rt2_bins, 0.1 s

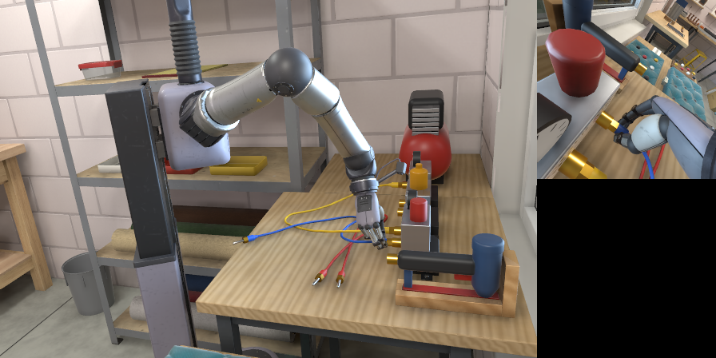R 424 -342 64, 36 5 -93, -52 -82 -25, 10, tips 9 27 104, 16 49 105, 8 50 104, -8 36 46. Base. Camera 40 -1217 558, 14 93 -33, 98 -18 -10

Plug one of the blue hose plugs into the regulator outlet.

0 128 128 128 128 128 128 255 125 114 133 126 135 130 130 133 130 128 128 128 128 128 128
